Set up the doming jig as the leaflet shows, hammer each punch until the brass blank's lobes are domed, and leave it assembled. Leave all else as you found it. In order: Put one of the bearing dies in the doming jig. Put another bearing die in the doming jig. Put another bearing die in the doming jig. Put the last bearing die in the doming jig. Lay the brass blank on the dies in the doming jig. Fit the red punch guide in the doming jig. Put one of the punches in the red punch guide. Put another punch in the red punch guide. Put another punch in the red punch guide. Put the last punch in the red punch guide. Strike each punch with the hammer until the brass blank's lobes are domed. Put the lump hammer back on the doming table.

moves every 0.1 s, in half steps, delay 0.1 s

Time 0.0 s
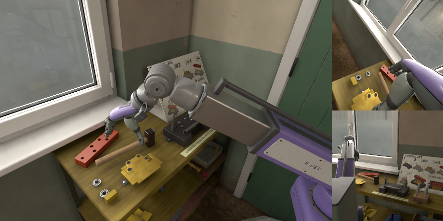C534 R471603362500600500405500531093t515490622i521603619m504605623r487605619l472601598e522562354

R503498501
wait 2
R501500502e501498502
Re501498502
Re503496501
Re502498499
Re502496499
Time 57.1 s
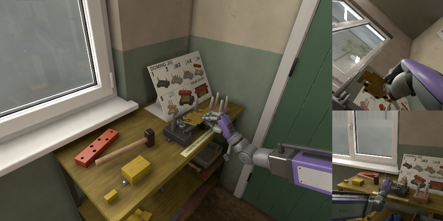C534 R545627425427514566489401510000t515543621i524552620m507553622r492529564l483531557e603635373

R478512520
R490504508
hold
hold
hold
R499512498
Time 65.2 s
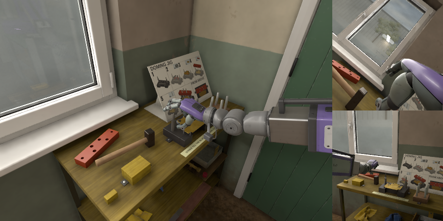C534 R507611399447576536436436542070t515505622i524590623m507590623r492532578l481532571e571581358

R433522459480490467500
R432524457482492467500
R433526459482492468500
R437526464482490468500
R440526467482490467500
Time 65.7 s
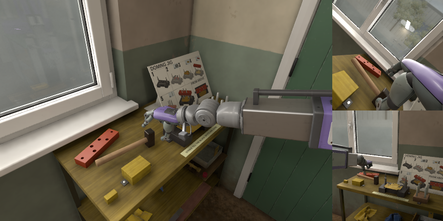C534 R491618388468593520419462545070t515505622i523590623m507590623r492532578l481532571e553576358

R443528468482492467500
R455536476482494468500
R467542484483494470500
R482542493488496477500
R495534498495498487500
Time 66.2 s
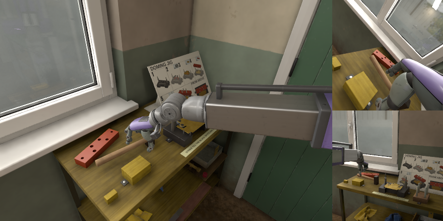C534 R478629380498600501409498542070t515505622i524590623m507590623r492532578l481532571e527575361

R503520501
hold
hold
hold
hold
hold
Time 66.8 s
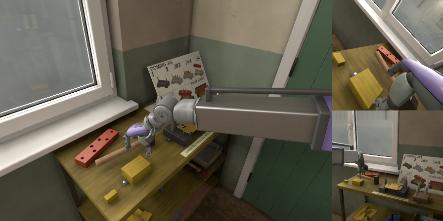C534 R478633380502600500409502542070t515505622i523590623m507590623r492532578l481532571e526577361

B506499500
B517497500
B530496500
B540494500
B547493500
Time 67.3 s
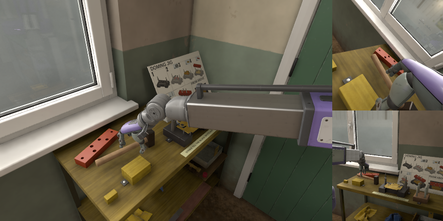C534 R467633385501600500409501542070t515505622i523590623m507590623r492532578l481532571e516577367

B551492501
B554492501
B555492500
B551493500
B544494500
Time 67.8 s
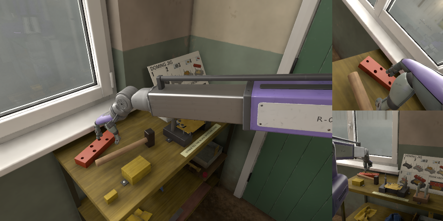C534 R441634398502600500409502542070t515505622i523590623m507590623r492532578l481532571e490577379

B535495500
B524496500
B511498500
hold
hold
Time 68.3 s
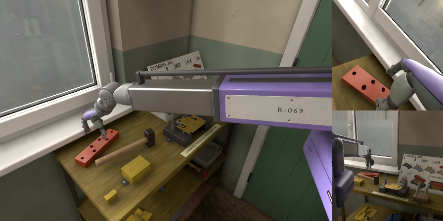C534 R432633403502600500409502542070t515505622i523590623m507590623r492532578l481532571e480577384

hold
hold
hold
hold
R504520500
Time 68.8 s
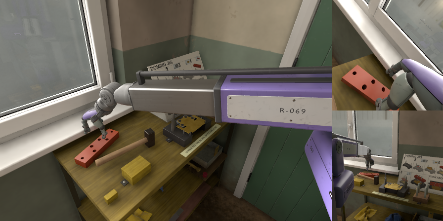C534 R432633403502600500409502542070t515505622i523590623m507590623r492532578l481532571e480577384

R506542500
R506556500
R504554500498500501500
R504548500
R503532501
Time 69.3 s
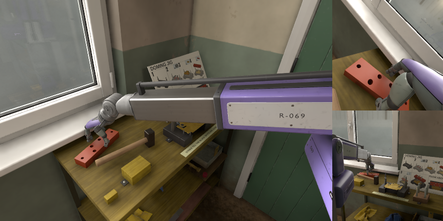C534 R432645403502600499409502542070t515505622i523590623m507590623r492532578l481532571e480586384

R502516499
hold
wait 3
Rt500501500m500498500
Rt500505500i500496500m500495500
Rt500508500i500492500m500492500
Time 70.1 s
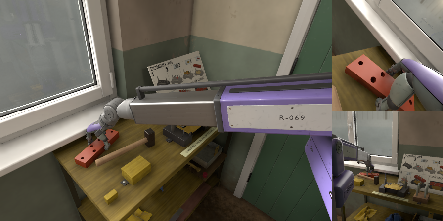C534 R432649403502600499409502542069t515506622i523590623m507589623r492532578l481532571e480590385

Rt500511500i500490500m500490500
Rt500509500i500489500m500490500
Rt500501500i500495500m500495500
Rt501503499i500496500m499496499r500500499l501500499
Rt502522496i499489499m499489497r500499496l501500497
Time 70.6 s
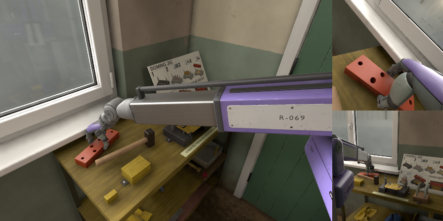C534 R432649403502600499409502542054t515511622i524579623m507580623r492532578l482532571e480590385

Rt504538489i498481498m499482495l502499496
Rt504541487i498479497m499480494r500499496l502499496
Rt504543484i498475495m499476492r500499496l502500496
Rr500499496l502499496
Rr500499496l501499496
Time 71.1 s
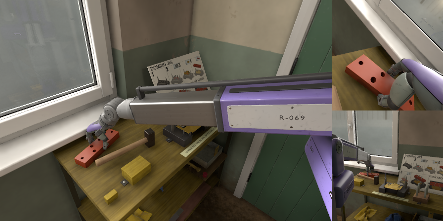C534 R432649403502600499409502542050t515514622i523579623m506579623r492530573l483531564e480590385

Rr500499496l501499496
Rt503540486i498476496m500477493r500499496l500500497
R503494501t503535488i499478496m500479494r500499496l500500497
R505474502500502500500t502532490i499480497m500481495r500499496
R513450505501504502500t502530492i499482498m499482496r500499496l500500498
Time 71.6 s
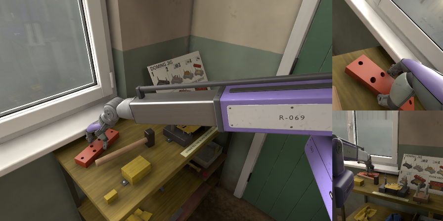C534 R433648403502600499409502542050t515514622i524579623m507579623r492529568l483530559e480590385

R544440516501506502500t501527492i498483498m499483496r500500496
R578444530500508500500t501526493i498484498m499484496l501501499
R595450540500508500500t501525493
R598456541500506500500t501526493i499483498r499501498
R600458542500508500500t502530492i499482498m500482496
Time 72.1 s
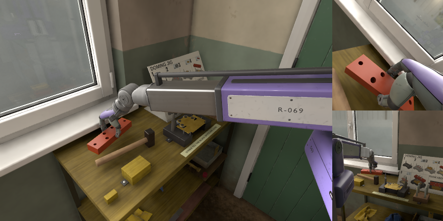C534 R451634410501600499412501548051t515514622i524579623m506579623r492529564l483531557e498577389

R600460542499508498500t502532490i498480497m500481495
R600460540499508498500t503534489i498480497m499480494
R598460541502508499500t503533490
R600460542502508499500l500500501
R600458542500508500500
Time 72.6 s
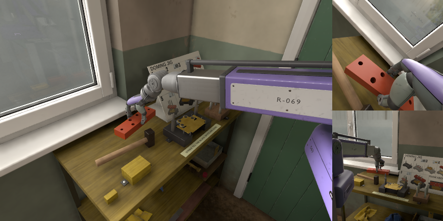C534 R477624421501600499416501554050t515514622i524579623m506579623r492529564l483531556e522568394

R600458540499508498500i498481497m500482495
R600460540499508498500
R598462541501508497500
R598460541502508499500t502532490
R598460541500508500500
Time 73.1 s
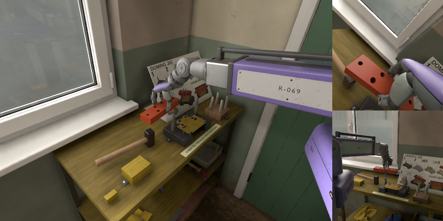C534 R503614432501600499420501560050t515514622i523579623m507579623r492529564l482531557e544560400

R600462540499508498500
R598474541501508497500
R591488540501510497500
R562506528500508500500
R532520515500506500500
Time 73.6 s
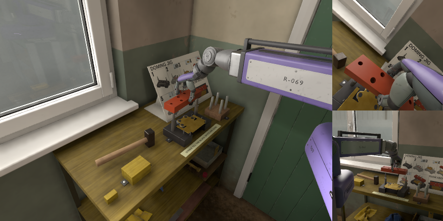C534 R526610441501600499425501566050t514514622i523579623m507579623r492529564l482531557e562556405

R510518504
hold
hold
hold
R500506500501502497500
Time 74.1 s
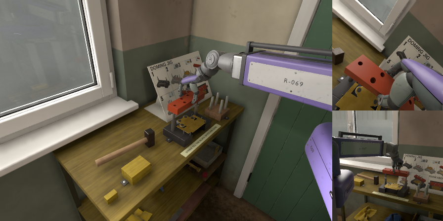C534 R527612442501600499426502567050t514514622i523579623m507579623r492529564l482531557e563558406

R498516501
R497520499499502498500
R500520500
R500526500
R500532500t503531491i499482498m499482495
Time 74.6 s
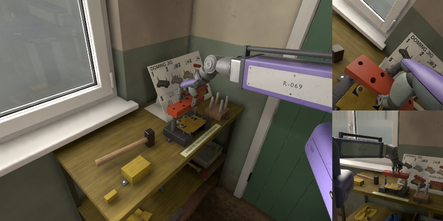C534 R527618442502600498427503568050t514514622i523579623m507579623r492529564l482531557e562563406

R500532500
R500528500
R500514500
hold
hold
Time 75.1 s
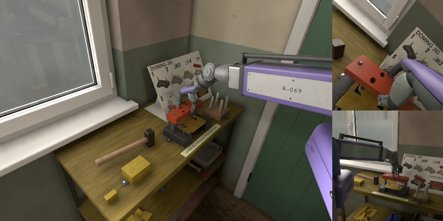C534 R527624442502600499427503568052t515513623i524579623m507579623r492529564l482531556e562568406

R500500500t501516497i499491499m500491498r500500499
Rt500499500i500499500m500499500r500500499l500500499
Ri500501500m500501500r499500500l499500500
Rr499500500l500500501
R502500499t500500499i500501500m500501500r500500501l500500501
Rt500499500i500501500m500501500r501500500
Rt500495500i500505500m500505500r501500500l501500501
Rt500494500i500508500m500508500r500501505l501500505
Rt500496500i500506500m499506500r499501506l501500509
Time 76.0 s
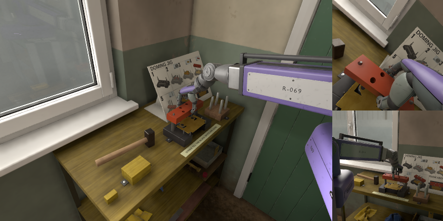C534 R527625442502600499427503568063t515507623i524585623m507585623r492529566l482531558e562568406

Rt500500499
Rr500501503l500501507
Rt500502500m500499500r500501503
Rr500501503l500502504
Rr499501503l500501502
Rr500500502l500501502
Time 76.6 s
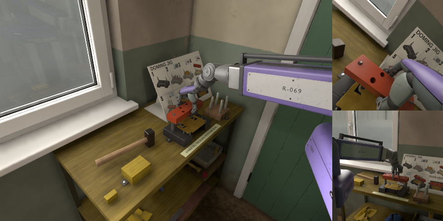C534 R527624442502600499427503568065t515508622i524588623m506587623r491531575l482532568e562568406

R500486500r500500502l500501502
R500462500
R516446508500504500500r500500501
R542446523500510500500l501500501
R566464539500514500500
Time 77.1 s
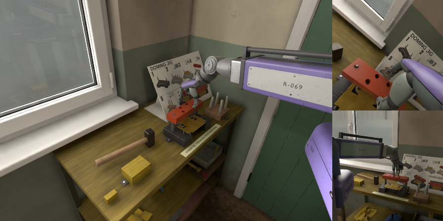C534 R531615444502600498429503570065t515508622i524588623m506587623r491531578l482533570e565560407

R584486549500512500500
R592502554500510500500l500500501
R595508555502510499500
R592508554502510499500
R592508554502510499500
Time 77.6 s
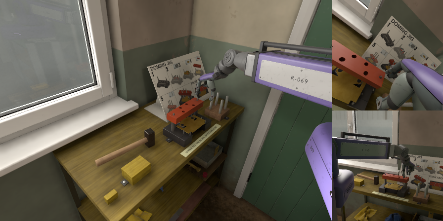C534 R554615458501600499436502577065t515508622i524588623m506587623r492531578l482532570e582560416

R595510555499510498500
R594510554499510498500
R592512554502510499500
R589516551502510499500
R573520543501510497500
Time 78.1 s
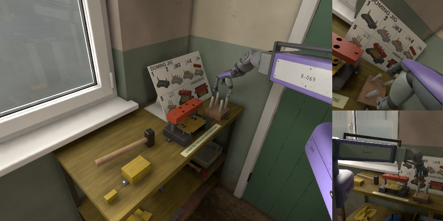C534 R579618473501600498443502582065t515508622i524588623m506587623r492531578l482532570e601563428

R546520526501508497500
R523518514502506499500
R509510505
hold
hold
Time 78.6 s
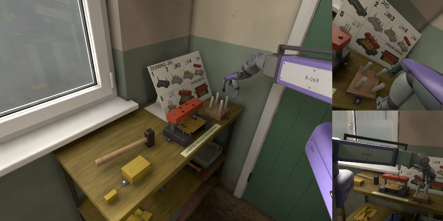C534 R586622477501600499447502585065t515508622i524588623m506587623r492531578l482532570e605566431

hold
hold
hold
R499500498
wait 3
R498514501t500503500m500496500
R498530501t500507500i499496500m500493500
R500534500t500510500i499493500m500490500
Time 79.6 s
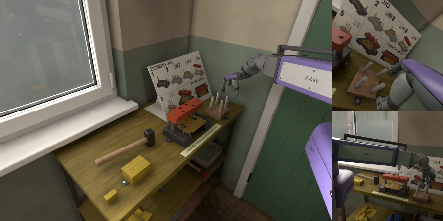C534 R585623477501600499447502585064t515508622i524588623m506586623r492531578l482532570e605567431

R500526500t500510500i500490500m500489500
R500514500i500491500m500489500
Rt500504500i500491500m500494500
Rt500504500i500491500m500494500
Rt500505500i500492500m500495500
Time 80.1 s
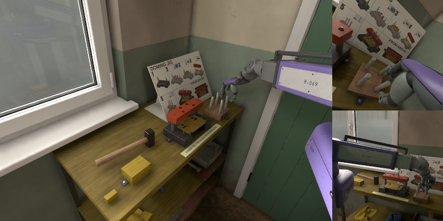C534 R585629477501600499447502585037t515521622i524574623m506571623r492531578l482532570e605572431

Rt500506500i500493500
Ri500495500m500497500
Rt500506499i500493499m500495499
Rt500506500i500493499m500494500
Rt500505500i500494499m500494500
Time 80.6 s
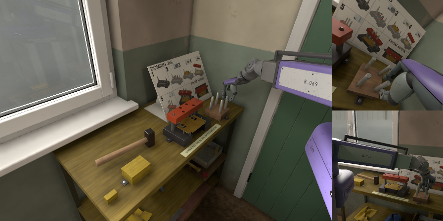C534 R585629477501600499447502585021t515528622i524563623m506564623r492531578l482532570e605572431

Rt500505500m500495500
Rt500505500i500497500m500496500
Rt500505500
Rt500505500
Rt500504498i500499499m500497498l501500500
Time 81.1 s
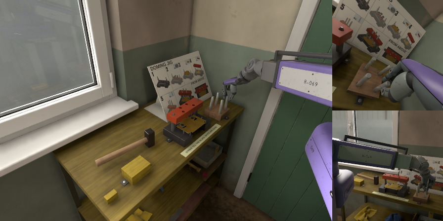C534 R585629477501600499447502585009t515534623i524558622m506558624r492531578l482532570e605572431

Rt501507496i499497499m500494497r500499496l501499497
Rt501508496i499496499l502499496
Rt501509496i499496499m499494497r500499496
Rr500499496l502500496
Rt500509497i499496499r500499496l501499496
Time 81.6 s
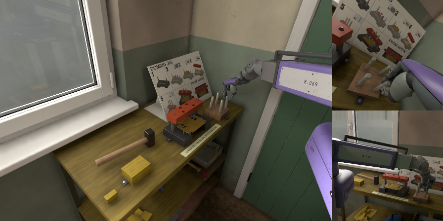C534 R585629477501600499447502585006t516536621i523557622m506557623r492530575l483531566e605572431

Rr500499496
R499496498r500499496l501499496
R499478498r500499496l501500496
R500452500
R500424500i500497499r500499496l500500498
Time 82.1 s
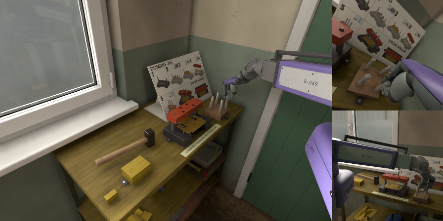C534 R585627477501600499447502585006t515536621i523556621m505557622r492529570l483530561e605571431

R499406498t500510497r500500496l500500498
R496398495t500511496i500496499m500494498r500500496
R490400491t500512495i499495498m500493497
R465418478t500513495i499494498m500492497r500500497
R438442461t500514495m500491496l501501500
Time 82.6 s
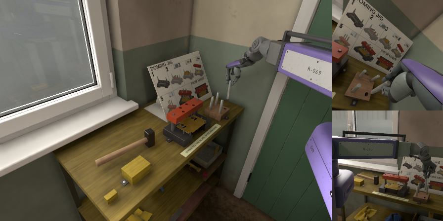C534 R584601476501600499447501585005t515536621i524556621m506557623r492528565l483530557e602548429

R417466448i499494498
R411480444
R411490444
R411492442
R411492442
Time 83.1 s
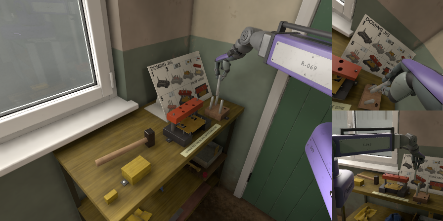C534 R562594462502600499447502585005t515536621i524555621m506557623r492529564l483531556e584544416

R411492444
R412494446
R417500448
R440510460
R464516476
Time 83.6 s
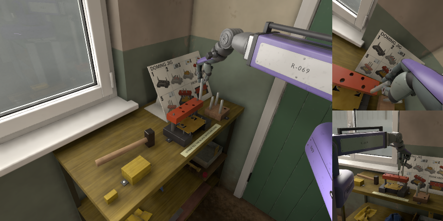C534 R539594448502600499447502585005t515536621i524555621m506557623r492529564l483531556e568544404

R485512489
hold
hold
hold
hold
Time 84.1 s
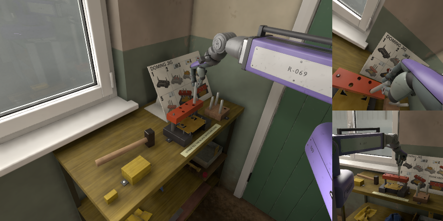C534 R536596446501600499447502585005t515536621i524555621m506557623r492529564l483531556e566545403

hold
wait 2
R498506505503500501500
R495514509507500501500
R495516509507500501500
R498516505504500500500
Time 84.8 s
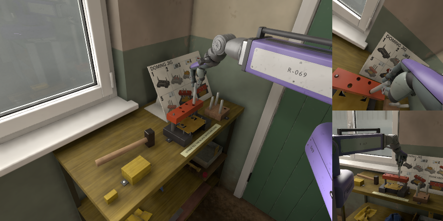C534 R536598447501600502447499585005t515536621i524555621m506557623r492529564l483531556e566548403

R499518503
R500520500503500501500
R501526497t502513495m499490496
R502538495
R504552494
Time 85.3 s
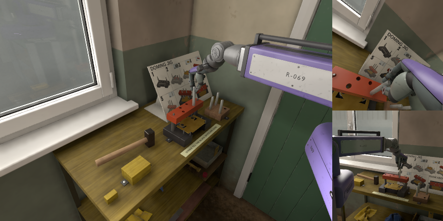C534 R535603448500600504447497585005t514536621i524555621m506557623r492529564l483531556e566552403

R504566494
R502556495
R503538497
R503518497
hold
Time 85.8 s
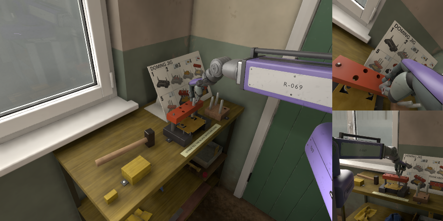C534 R536617447500600504447497585005t515536622i524555621m505556623r492529564l483531556e567563402

hold
hold
R500500500t500507498i499498499m500496498r500500499
Rt500501500i500501500m500501500r500500499l500500499
Rt500499500r499500500l499500500
Rr499500500l500500501
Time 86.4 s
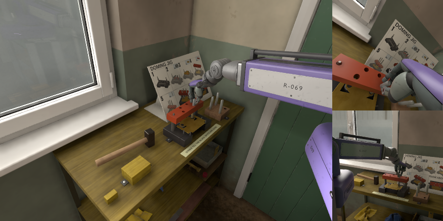C534 R536618446500600504447497585007t515535622i524556621m505557623r492528564l483531556e567563402

Rt500499500i500501500m500500499r500500501l500500501
Rt500499500m500501500r501500500l501500500
R500500500t500495500i501506501m500506500r501500500l501500501
Rt500494500i500509501m500510500r500500504l500500506
Rt500496500i500509501m501508500r499502509l500499507
Ri499506501m501504500l499501510
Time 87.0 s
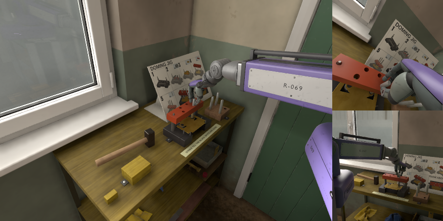C534 R536618446500600504447497585017t515530622i525561622m505563623r493528566l483531558e567563402

Rm501500500r499501505l500501505
Ri500500501r499501503l500501503
Ri500499500r500501503l500501502
Rr500501503l500501502
Rl500501502
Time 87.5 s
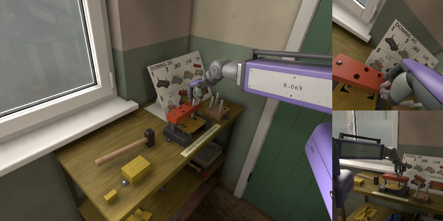C534 R536618446500600504447497585023t515529622i524566623m506566623r492531576l482532567e567563402

Rl500500504
Rr500500501l500500503
R503496501
R507480506
R517468515499498498500
R550480527497494499500
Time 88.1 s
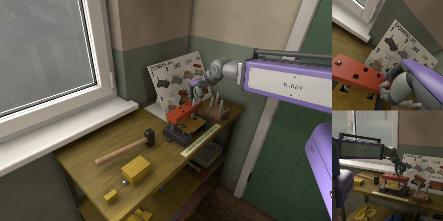C534 R537615447500600504447497585023t515529622i524566623m506566623r492531578l482532570e568560403

R583496537497490499500
R602504537496490500500
R600504536496490500500
R584500549497488499500
R559500568497486499500
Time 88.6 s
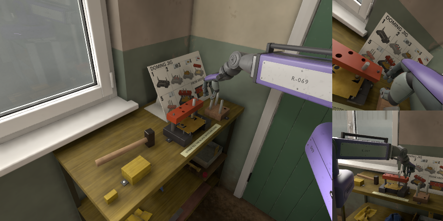C534 R559614457500600500440500580023t515529622i524566623m506566623r492531578l482532570e588560415

R534512581497488497500
R517526582497492497500
R505534554499496498500
R502532521
R499520503
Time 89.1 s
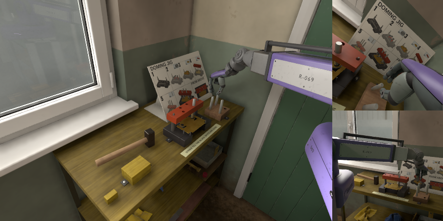C534 R566620474501600498433502575023t515529622i524566623m506566623r492531578l482532570e592565432

R499508498
R499502498
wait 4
R499498498
hold
hold
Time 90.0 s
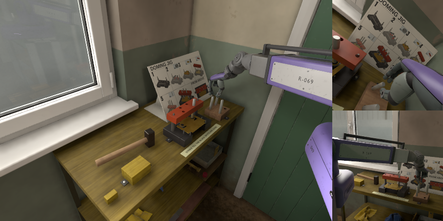C534 R566622474501600499434502575023t515529622i524566623m506566623r492531578l482532570e592566432

hold
R496514502
R495530504
R497534503
R498526501
R499516498
